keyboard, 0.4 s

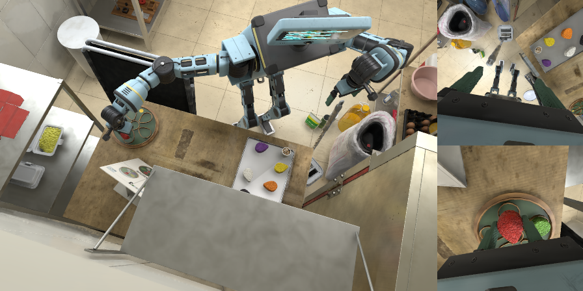R -444 1374 573, -1 100 2, -96 -1 29, 49. L 508 1044 596, 0 100 0, -93 0 -37, 110. Base. Camera 2247, 1 94 35, 100 -1 0

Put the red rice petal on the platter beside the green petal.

R> f4 x5
